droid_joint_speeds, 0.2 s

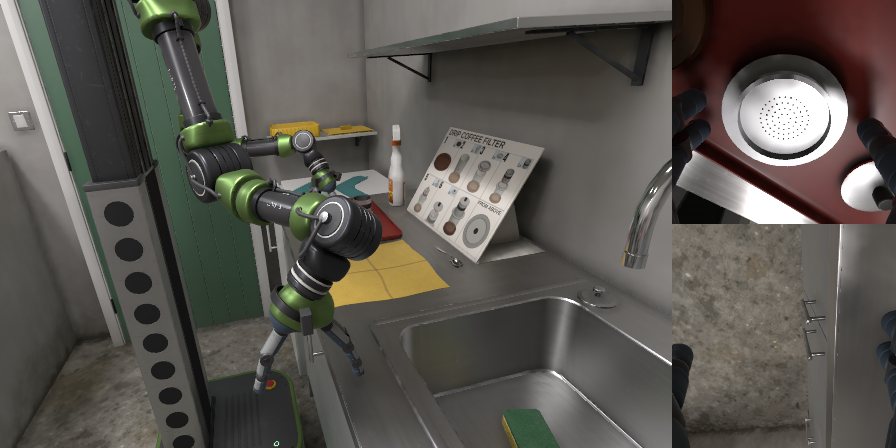R joints 60 11 80 -36 -110 -67, 234 -617 34, 0 0 -100, 100 0 0, 126, tips 0 -75 146, 12 74 147, -12 74 147. L joints -18 -11 104 27 -63 135, 410 70 25, -1 1 -100, 54 -84 -2, 105, tips 0 61 145, 12 -60 146, -12 -60 147. Torso joints 816. Base. Camera 189 -1086 453, 20 91 -36, 97 -24 -6

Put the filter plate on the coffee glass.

[0.00, 0.00, 0.00, 0.00, 0.00, 0.00, 0.00, 0.000, 0.000, 0.000, 0.000, 0.000, 0.000, 0.000, 0.000, 0.000, 0.00, 0.00, -0.04, 0.01, 0.03, -0.02, 0.17, 0.000, 0.000, 0.000, 0.000, 0.000, 0.000, 0.000, 0.000, 0.000, 0.000, 0.000, 0.000, 0.00]
